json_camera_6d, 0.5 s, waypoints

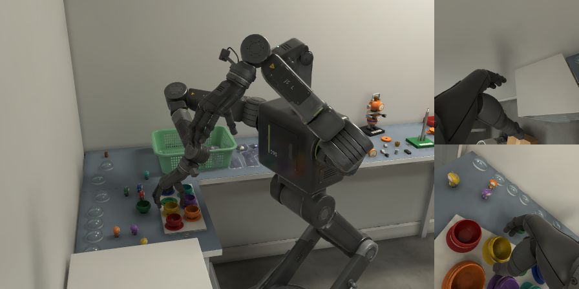R -173 218 1660, 0 91 42, -99 5 -11, 66, tips 15 6 125, 24 87 126, 6 86 126, -10 41 58, -22 41 52. L -8 -21 1081, 0 91 42, 84 -23 49, 96, tips 15 12 123, 21 -106 124, 4 -106 125, -13 -107 122, -28 -104 102. Base. Camera 952, 0 -91 -42
{"right": {"position": [-0.173, 0.218, 1.660], "rotation": [0.126, 0.417, -0.900, -0.992, 0.051, -0.115], "gripper": 0.066, "thumb": [0.015, 0.006, 0.125], "index": [0.024, 0.087, 0.126], "middle": [0.006, 0.086, 0.126], "ring": [-0.010, 0.041, 0.058], "little": [-0.022, 0.041, 0.052]}, "left": {"position": [-0.008, -0.021, 1.081], "rotation": [-0.541, -0.359, 0.761, 0.841, -0.226, 0.491], "gripper": 0.096, "thumb": [0.015, 0.012, 0.123], "index": [0.021, -0.106, 0.124], "middle": [0.004, -0.106, 0.125], "ring": [-0.013, -0.107, 0.122], "little": [-0.028, -0.104, 0.102]}, "base": [0.000, 0.000, 0.000]}

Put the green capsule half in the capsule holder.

{"right": {"position": [-0.238, 0.177, 1.659], "rotation": [0.125, 0.416, -0.901, -0.992, 0.051, -0.115], "gripper": 0.069, "thumb": [0.015, 0.005, 0.124], "index": [0.024, 0.089, 0.126], "middle": [0.006, 0.089, 0.126], "ring": [-0.010, 0.040, 0.066], "little": [-0.021, 0.039, 0.059]}, "left": {"position": [-0.008, -0.022, 1.081], "rotation": [-0.541, -0.359, 0.760, 0.841, -0.226, 0.491], "gripper": 0.096, "thumb": [0.015, 0.012, 0.123], "index": [0.021, -0.106, 0.124], "middle": [0.004, -0.106, 0.125], "ring": [-0.013, -0.107, 0.122], "little": [-0.028, -0.104, 0.102]}, "base": [0.000, 0.000, 0.000]}
